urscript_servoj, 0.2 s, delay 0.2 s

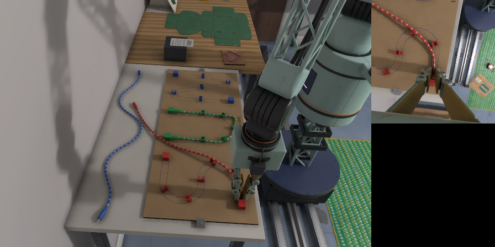R joints -53 50 102 0 27 143, 499 627 27, 0 0 -100, -100 0 0, 11. Torso joints 162. Camera 678 1101 757, 0 -72 -70, -100 -4 4
servoj([-0.9278, 0.8788, 1.7881, 0.0017, 0.4776, 2.4970])
rq_move(239)
set_torso([0.162])

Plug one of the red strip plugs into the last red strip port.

servoj([-0.9297, 0.8794, 1.7867, 0.0010, 0.4777, 2.4995])
rq_move(221)
